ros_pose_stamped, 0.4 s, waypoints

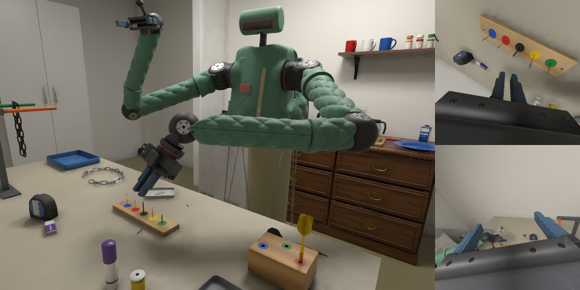R 676 -255 1420, 89 42 -17, 42 -91 -7, 110. L 937 49 920, 48 -36 -80, 7 92 -37, 13. Camera 1362 573 1210, -81 -53 -24, -55 84 2
right_pose: {position: {x: 0.6762, y: -0.2552, z: 1.4204}, orientation: {x: -0.750, y: -0.144, z: -0.625, w: 0.164}}
right_gripper: {position: 0.1100}
left_pose: {position: {x: 0.9369, y: 0.0485, z: 0.9205}, orientation: {x: -0.014, y: 0.948, z: -0.194, w: 0.252}}
left_gripper: {position: 0.0130}

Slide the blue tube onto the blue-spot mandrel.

right_pose: {position: {x: 0.6761, y: -0.2537, z: 1.4208}, orientation: {x: -0.750, y: -0.144, z: -0.625, w: 0.163}}
left_pose: {position: {x: 0.9599, y: 0.0691, z: 0.9156}, orientation: {x: -0.043, y: 0.985, z: -0.104, w: 0.133}}
